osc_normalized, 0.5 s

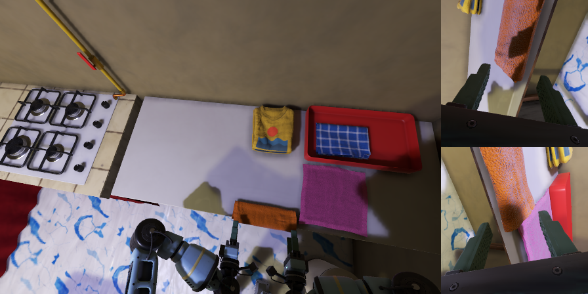R 428 -129 30, 91 1 -41, 41 -1 91, 60. L 429 87 29, 91 -1 -41, -41 1 -91, 60. Base. Camera 450 56 898, 33 15 -93, 15 -98 -11

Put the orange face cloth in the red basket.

[0.033, -0.004, -0.110, 0.007, -0.203, -0.004, -0.09, 0.038, 0.005, -0.113, -0.004, -0.198, 0.001, -0.09, 0.000, 0.000, 0.000]
